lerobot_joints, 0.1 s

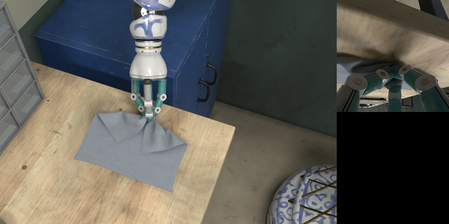R joints 8 20 -21 3 16 -25 -147, 702 293 26, -21 54 -82, -96 6 29, 0, tips 0 -6 148, 6 1 149, -5 7 149. Torso joints 769. Camera 452 781 760, 23 -56 -80, -93 -38 0
{"j1.pos": 8.5, "j2.pos": 20.1, "j3.pos": -20.8, "j4.pos": 2.7, "j5.pos": 16.4, "j6.pos": -24.6, "j7.pos": -147.4, "grip.pos": 0, "thumb_x.pos": 0.0, "thumb_y.pos": -6.1, "thumb_z.pos": 147.7, "index_x.pos": 6.4, "index_y.pos": 1.0, "index_z.pos": 148.6, "middle_x.pos": -5.2, "middle_y.pos": 6.6, "middle_z.pos": 148.8, "t1.pos": 769.3}

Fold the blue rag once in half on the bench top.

{"j1.pos": 14.1, "j2.pos": 19.8, "j3.pos": -23.6, "j4.pos": 2.2, "j5.pos": 13.5, "j6.pos": -23.8, "j7.pos": -145.2, "grip.pos": 26, "thumb_x.pos": 0.0, "thumb_y.pos": 20.2, "thumb_z.pos": 130.7, "index_x.pos": -26.4, "index_y.pos": -15.4, "index_z.pos": 121.1, "middle_x.pos": 25.5, "middle_y.pos": -14.7, "middle_z.pos": 121.0, "t1.pos": 769.3}
